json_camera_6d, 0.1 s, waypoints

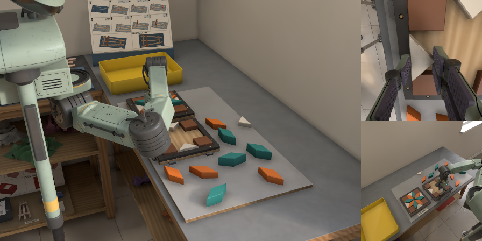R -77 36 1580, 2 87 49, 93 -19 31, 32. Base. Camera 886, -1 -87 -49
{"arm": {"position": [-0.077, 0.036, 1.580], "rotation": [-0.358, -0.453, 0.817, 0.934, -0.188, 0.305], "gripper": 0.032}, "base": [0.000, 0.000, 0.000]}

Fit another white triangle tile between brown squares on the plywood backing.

{"arm": {"position": [-0.077, 0.037, 1.580], "rotation": [-0.358, -0.453, 0.816, 0.933, -0.187, 0.306], "gripper": 0.023}, "base": [-0.001, 0.000, 0.000]}
